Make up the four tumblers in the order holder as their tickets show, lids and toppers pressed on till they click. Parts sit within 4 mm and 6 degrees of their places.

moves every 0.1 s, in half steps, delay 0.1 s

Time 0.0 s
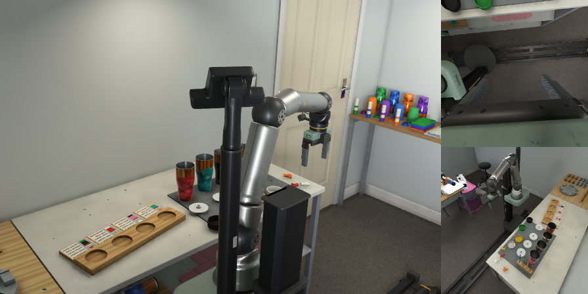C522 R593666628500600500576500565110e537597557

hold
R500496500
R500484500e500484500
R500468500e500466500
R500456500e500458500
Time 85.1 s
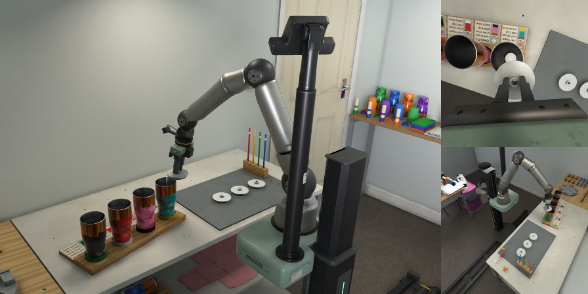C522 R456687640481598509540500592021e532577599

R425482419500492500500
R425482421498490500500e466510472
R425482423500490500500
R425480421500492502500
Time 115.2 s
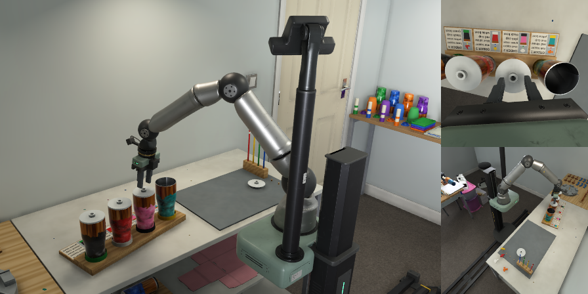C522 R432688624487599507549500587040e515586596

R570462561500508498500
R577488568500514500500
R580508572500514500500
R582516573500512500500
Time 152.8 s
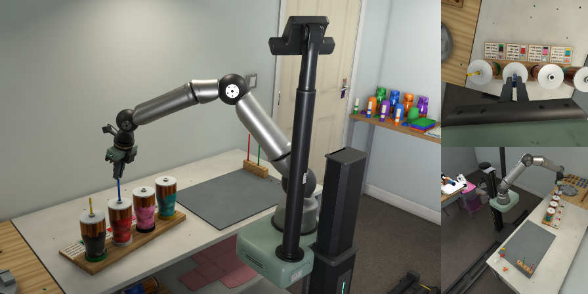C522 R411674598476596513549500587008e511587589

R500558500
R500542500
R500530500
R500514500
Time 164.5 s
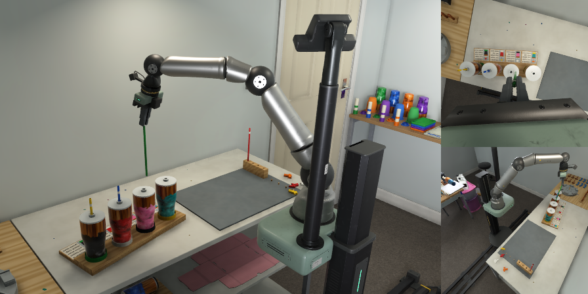C522 R429633625477596514549499587008e533586609

R487518486
R495506497
hold
hold
hold
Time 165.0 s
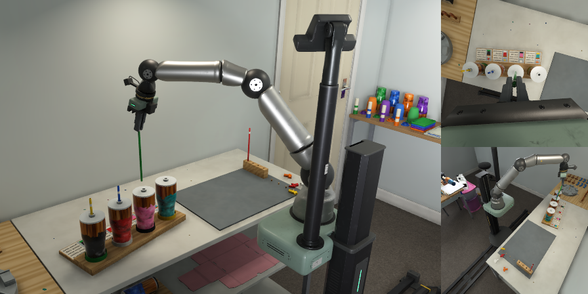C522 R427636623476596514549500587008e531587608

R507520496
R511536494
R509534494
R505528497
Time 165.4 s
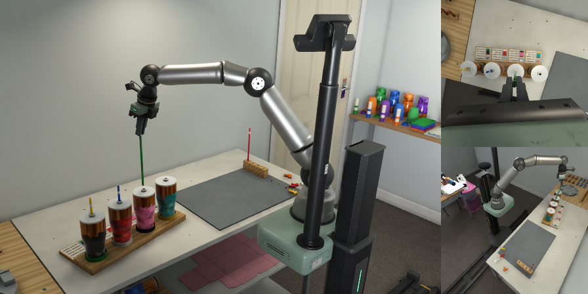C522 R429641622476596514549500587008e533586608

R504524499
R502518500
R500510500
hold
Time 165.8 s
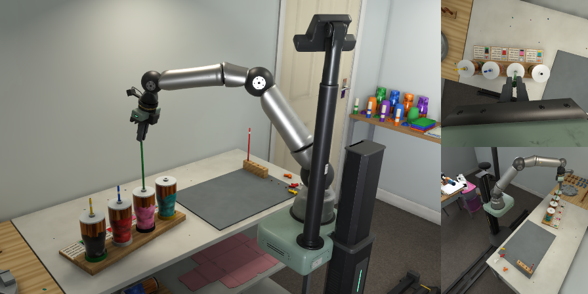C522 R429646622476596514549500587008e534585608

hold
hold
R500524500
R500548500
R500566502
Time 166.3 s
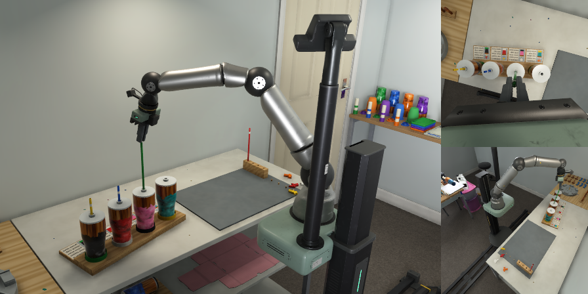C522 R429648622476596514549500587008e533585608

R500574500e492508512
R500578500
R500578500
R500580498
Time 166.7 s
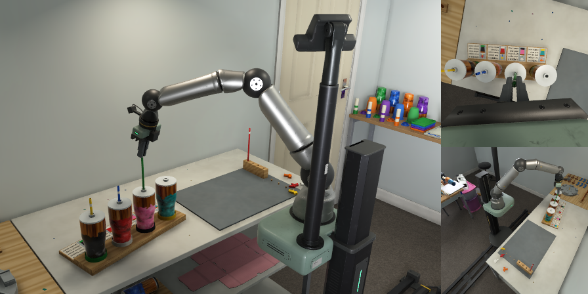C522 R429663622476596514549500587008e531587610

R500578500
R500568500
R500558500
R500542500
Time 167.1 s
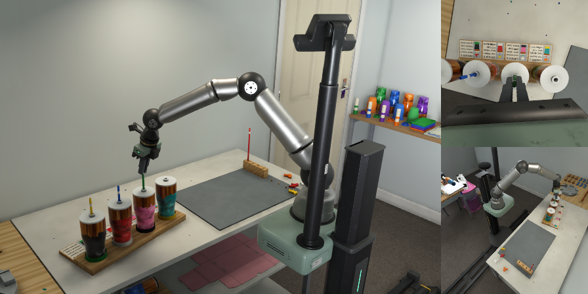C522 R429682622476596514549500587008e526591611

R500530500
R502514500
hold
hold
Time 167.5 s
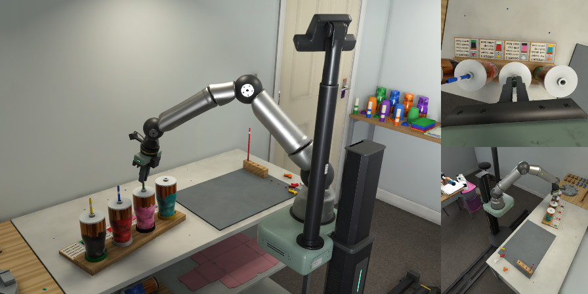C522 R429687622476596514549500587008e525592611

hold
R500500500500500500500
R500500500500500500519
hold
hold
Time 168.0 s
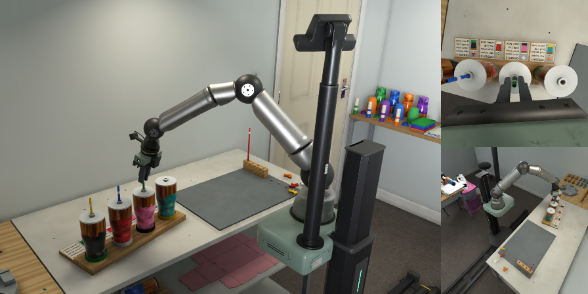C522 R429687622476596514549500587027e525592611

hold
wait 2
R500472500
R503444505
R520434527
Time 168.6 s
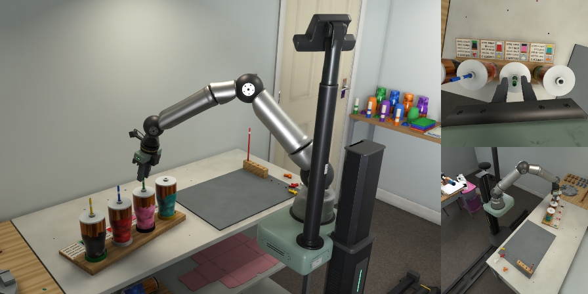C522 R430681622476596514549500587027e527590611

R537442552
R551456571500506500500
R559474582500510502500
R563488587500512502500
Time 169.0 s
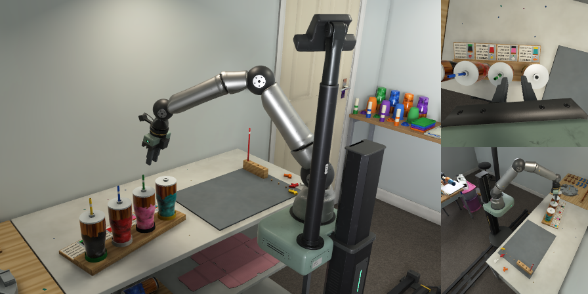C522 R438672634476596515552500586027e535585614

R563492589500510500500
R563494587502510500500
R563496587502510500500
R564498585500508500500
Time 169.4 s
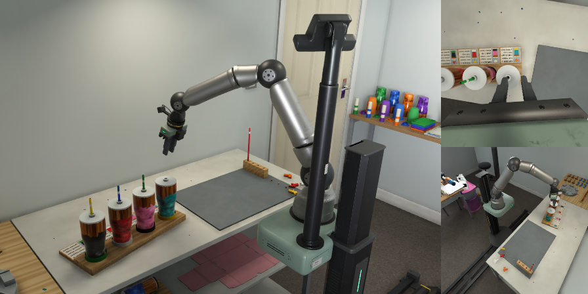C522 R452670654476596517559500581027e545580618

R563500587500508500500
R563498587502508502500
R562498585502508500500
R563496587500510500500
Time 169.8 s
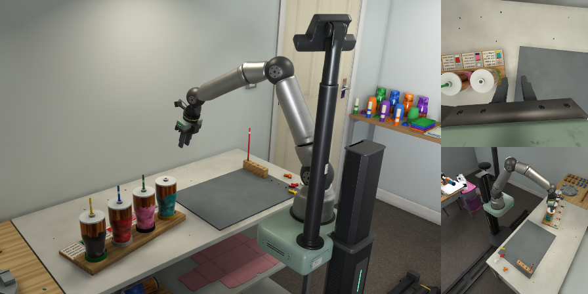C522 R468670675477595520564500577027e554578623

R563498589500510502500
R565498587502508502500
R564498585502508500500
R562498585500508500500
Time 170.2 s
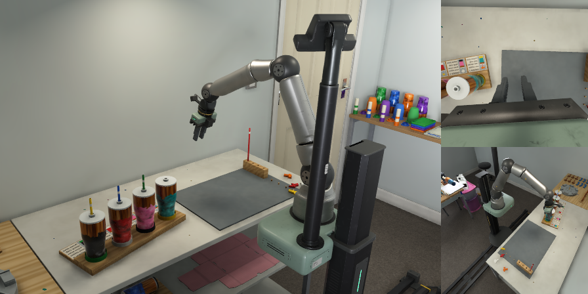C522 R481669692478595522568500573027e558578627

R563498587500508500500e524510536
R563498587502510500500
R563498587502510502500
R563498587500508502500
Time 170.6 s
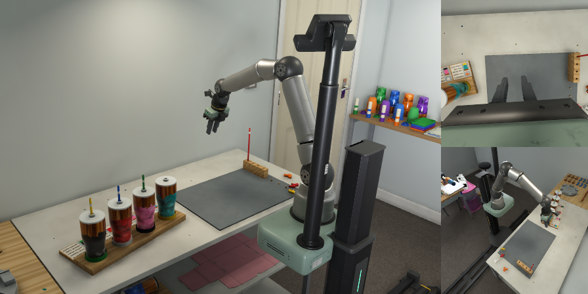C522 R496669714479595524574500567027e564581636

R565498587500508500500
R563498587502508500500
R562498585502508502500
R565498587502508502500
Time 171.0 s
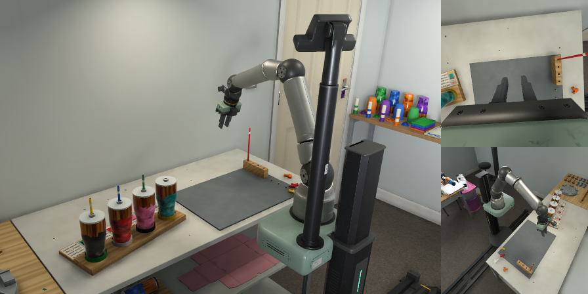C522 R511668733480595525578500563027e568585645

R565498587502510500500
R563498587500510500500
R563500587500508502500
R565504587502510502500
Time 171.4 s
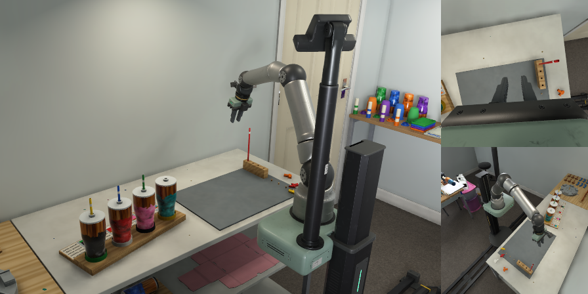C522 R525668753481594527582500558027e571593656

R562506585502512502500
R560514586502510500500
R559524580502508500500
R542532557
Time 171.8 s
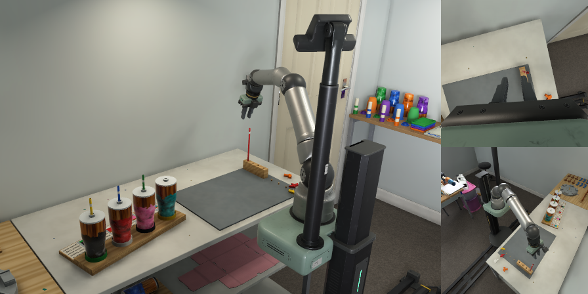C522 R537670769483594529586500552027e573602665

R523534532
R509522513
R501508504
hold
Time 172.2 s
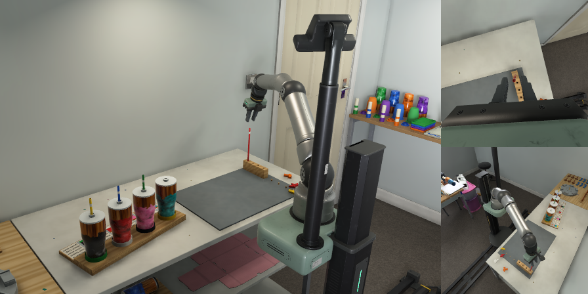C522 R542676776483594530586500551027e575611671

hold
R500520498
R499542496
R500554498
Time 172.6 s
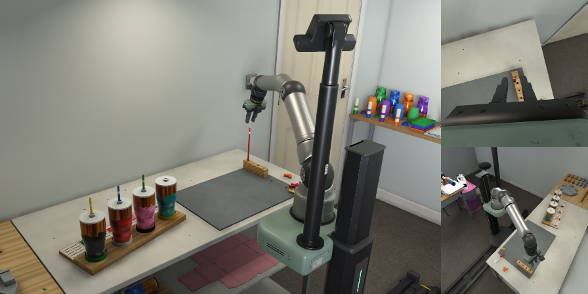C522 R542680775483594530586500551027e575611672

R500552498
R500546498
R500538500
R500522500
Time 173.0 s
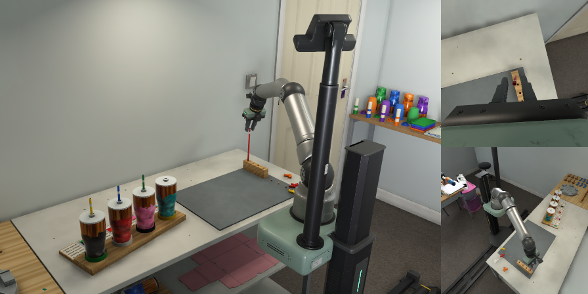C522 R542691775483594530586500551027e575613673

R500506500
hold
R500500500500500500481
hold
hold
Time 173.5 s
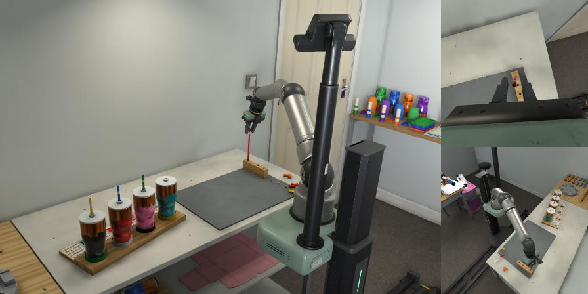C522 R542692775483594530586500551025e575614673

hold
hold
hold
R500470500
R498440498
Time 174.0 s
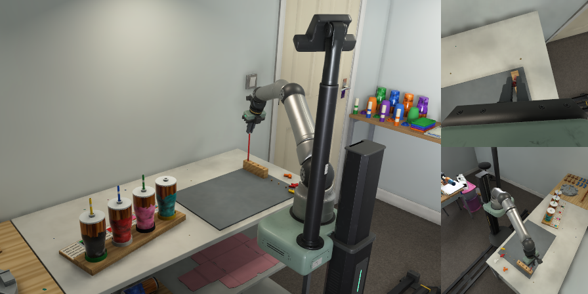C522 R542689775483594530586500551008e575613673

R489422488
R478422472
R461432447500496500500
R446452425500494500500
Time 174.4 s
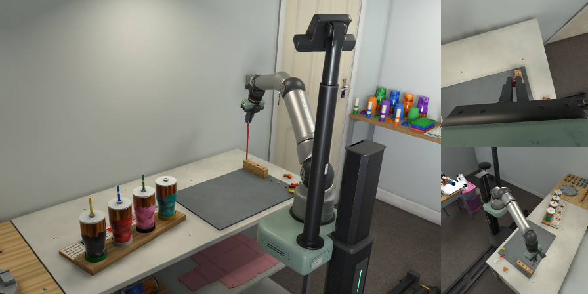C522 R537673769483594530586499552008e573603666

R438464417498492500500
R438466417498492500500
R438468417500492500500e493450444
R438470415500494500500
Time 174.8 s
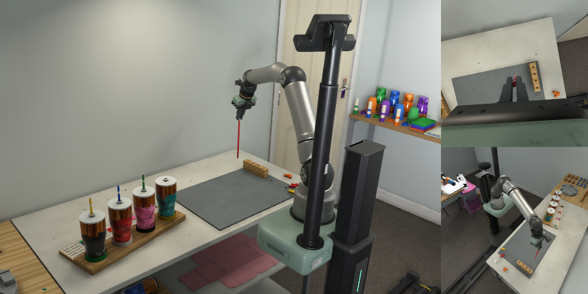C522 R525666753481594529583500556008e571593656

R438470417498494500500
R436468417498492500500
R438468417500492500500
R440468416500494500500
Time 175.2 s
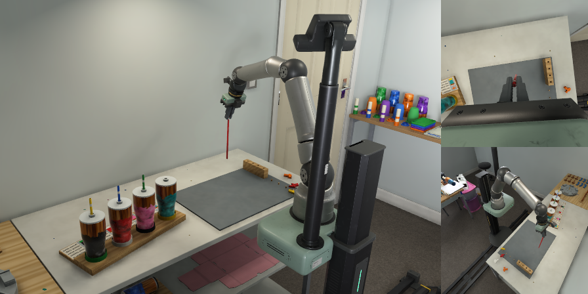C522 R509658732479594528579500561008e568582641

R440470416498494500500
R438470417498494500500
R438468417500494500500
R436468415500492500500
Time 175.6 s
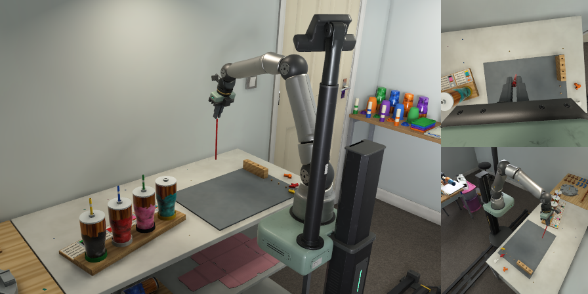C522 R495651713478594527577500564008e566577630

R436470415500492500500
R438470417500494500500
R438468417500494500500
R438468417498494500500
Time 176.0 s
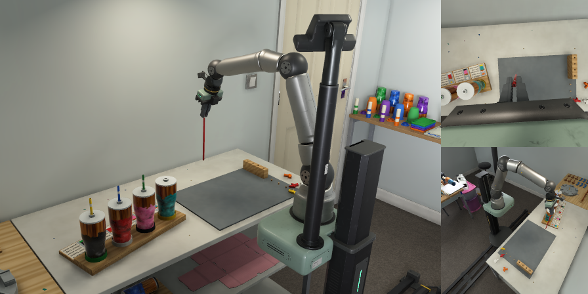C522 R481644694476594526573500568008e564574622

R438470417498492500500
R438470417500492500500
R438470417500494500500
R438470417500494500500
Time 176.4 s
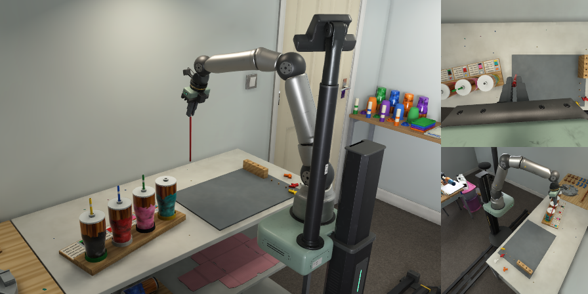C522 R468637675475594524569500572008e560574617

R438472415500492500500
R436474415500492500500
R436482415498492500500
R441496418500492500500
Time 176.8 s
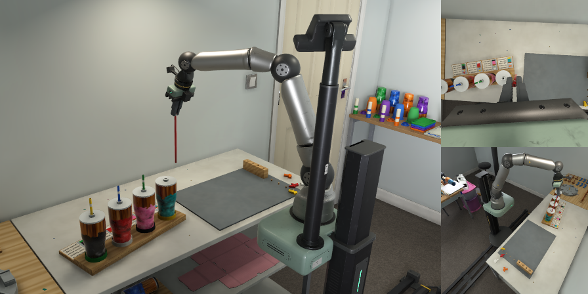C522 R453632656474594522565500576008e554575614

R455514440
R474526464
R489520486
hold
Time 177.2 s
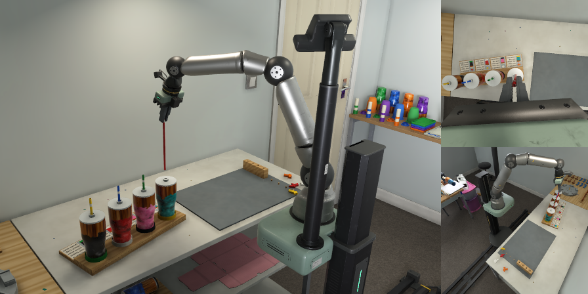C522 R447636647474594522564500577008e550577612

R500500502
hold
hold
hold
R505518493
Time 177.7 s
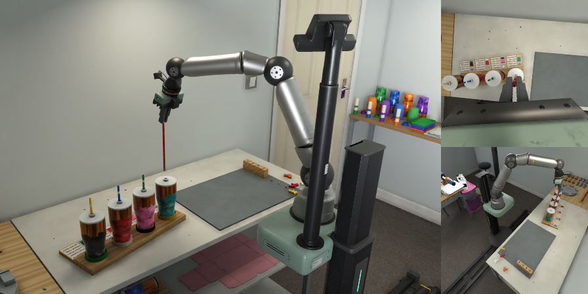C522 R447636647473594522564500577008e550577612

R510536488
R508536490
R505528495
R502524498
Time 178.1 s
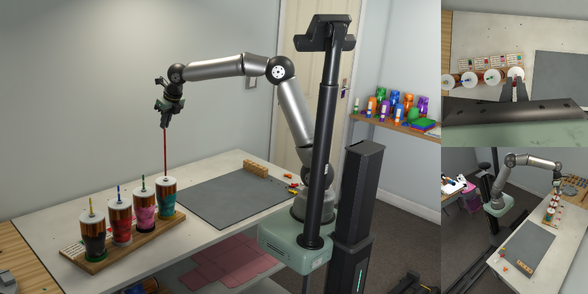C522 R448642645473594522564500577008e551576611

R500518498
R500512500
hold
hold
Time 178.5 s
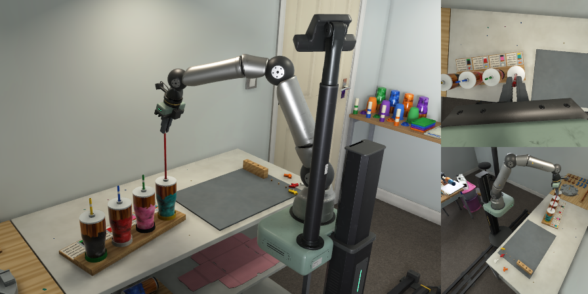C522 R448645645473594522564500577008e551576612

hold
R500522500
R500548500
R498566500e489510515
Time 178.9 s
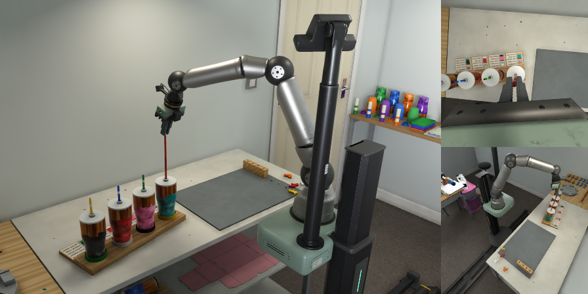C522 R448649645473594522564500577008e551576612

R498574500
R500578502498500500500
R500580500
R500578500
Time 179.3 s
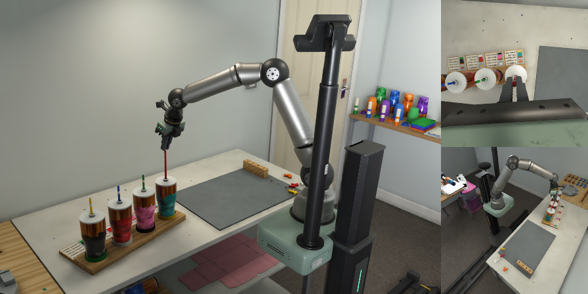C522 R448668646473594521564500577008e546579615

R500578500
R500568500
R500558502
R500542500
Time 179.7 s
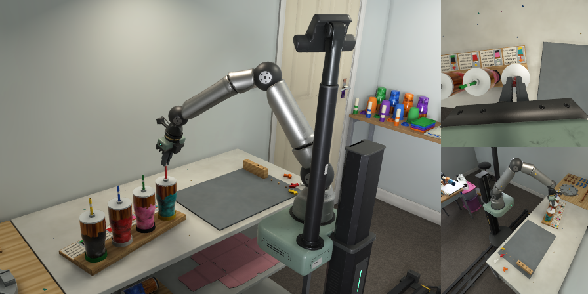C522 R448683646473594521564500577007e541583617

R500528500
R500514500
R500504500500500498500
R500500500
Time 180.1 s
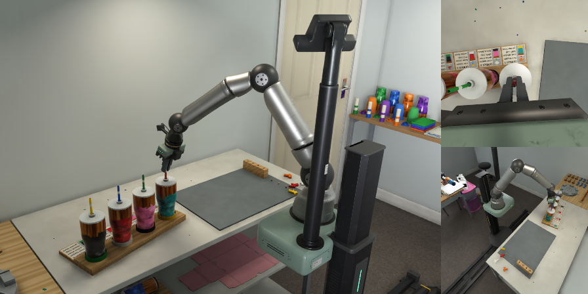C522 R448687646474594521563500577007e539584618

hold
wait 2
R500500500500500500519
hold
hold
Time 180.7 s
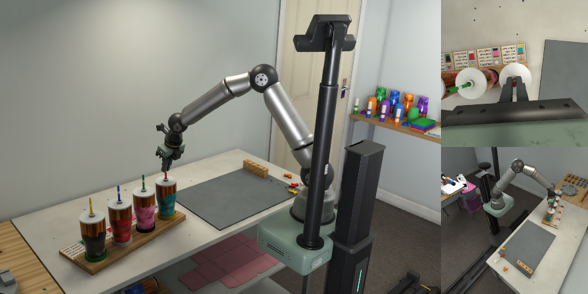C522 R448687646474594521563500577009e539584618

hold
hold
hold
hold
